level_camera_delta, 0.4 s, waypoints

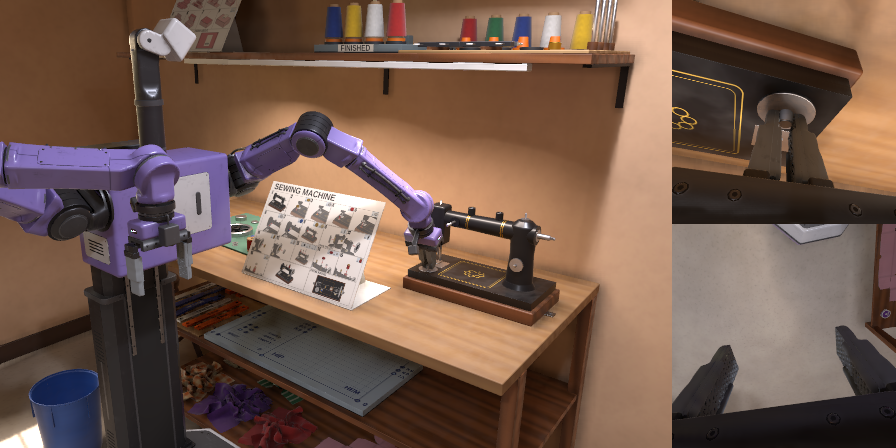R -326 409 987, 0 100 0, 63 0 78, 94. L 269 566 1504, 26 89 37, -82 0 57, 12. Base. Camera 1445, 0 29 96, 100 -1 0

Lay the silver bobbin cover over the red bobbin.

R500500500 L497497498500500500514
